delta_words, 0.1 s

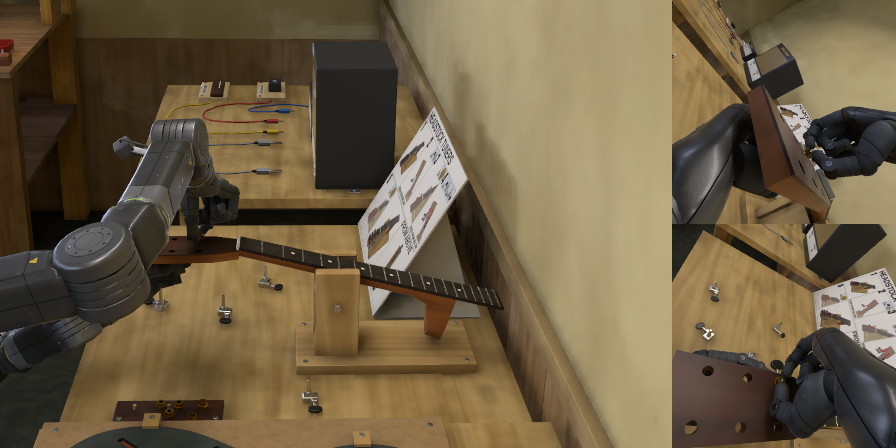R -201 670 1513, -1 100 -1, 30 1 95, 1, tips 18 34 106, 19 57 108, 7 44 68, -10 41 60, -22 41 55. L -215 694 1513, 96 -26 10, 11 1 -99, 5, tips 16 -32 124, 16 -60 125, 7 -45 62, -10 -43 56, -22 -42 51. Base. Camera 865, 1 39 92, 100 -2 0

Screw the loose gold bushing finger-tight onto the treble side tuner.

R left 1 down 1 near 1 cw 27 close 1t501510495i502489494m500500500r500501499l501500499 L right 1 up 2 tipaway 0 close 5t506483494i502516494m500500500r500501500l500500500 B500500500
